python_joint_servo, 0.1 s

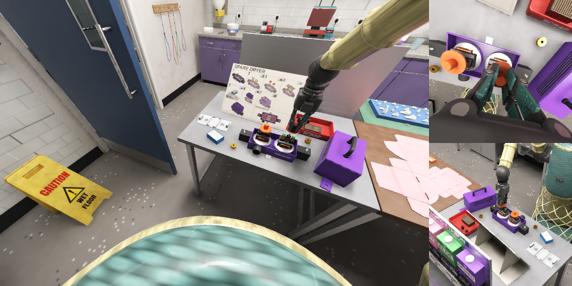R joints 155 7 3 112 -12 -44 23, 676 -244 963, 0 0 -100, -26 -97 0, 18. Torso joints 515. Base. Camera 128 14 1364, 68 13 -73, 18 -98 0
arm.servo_j([2.706, 0.126, 0.052, 1.954, -0.201, -0.767, 0.400])
arm.gripper.move(0.018)
torso.move(0.515)
base.move(0.000, 0.000, 0.000)

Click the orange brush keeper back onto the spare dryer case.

arm.servo_j([2.703, 0.123, 0.056, 1.980, -0.199, -0.746, 0.408])
arm.gripper.move(0.008)
